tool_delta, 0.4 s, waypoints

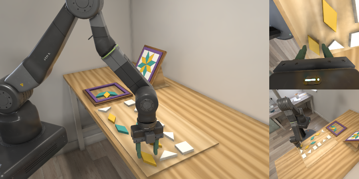R 28 543 634, 0 100 0, 97 0 25, 54. Base. Camera 584, -1 40 92, 100 4 0

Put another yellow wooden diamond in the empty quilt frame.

R500501510500500500460 B500500500
